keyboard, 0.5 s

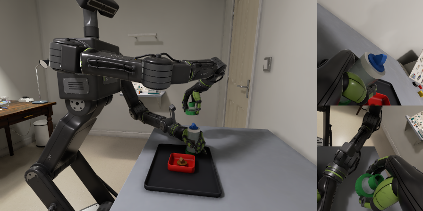R 153 190 798, 0 100 0, -57 -1 82, 48, tips 15 15 124, 24 78 126, 6 78 125, -9 41 58, -21 41 53. L 143 283 625, -3 15 -99, -100 0 3, 2, tips 12 -30 122, 17 -49 123, 4 -46 121, -13 -48 122, -28 -85 110. Base. Camera 345, 0 20 98, 100 0 0

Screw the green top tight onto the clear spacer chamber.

R> a9 r49 s96 q40 l1 x14 ring -1 1 -1 little 0 1 -2 L> x2
